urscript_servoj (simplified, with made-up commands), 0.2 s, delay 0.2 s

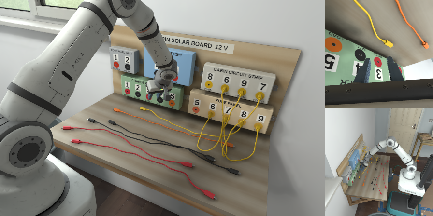R joints 2 42 97 59 37 -108, 697 97 103, 31 51 -80, -85 53 0, 34. Torso joints 543. Camera -70 -435 547, 75 47 -48, 55 -83 6
servoj([0.0298, 0.7324, 1.6912, 1.0373, 0.6451, -1.8814])
rq_move(176)
set_torso([0.543])

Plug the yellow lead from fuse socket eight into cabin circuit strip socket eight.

servoj([-0.0346, 0.8701, 1.6020, 1.1077, 0.7173, -2.0624])
